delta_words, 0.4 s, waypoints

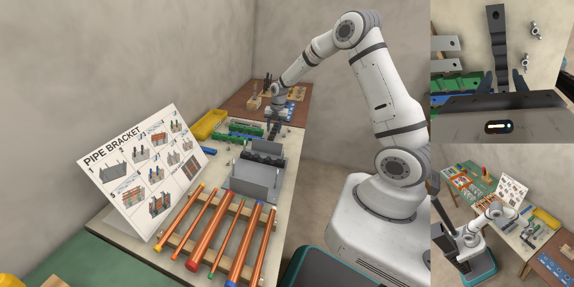R 292 518 917, 0 100 1, 91 0 -42, 45. Base. Camera 558, -2 54 84, 100 4 0

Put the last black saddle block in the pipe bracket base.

R left 1 down 24 away 1 tipaway 0 B500500500
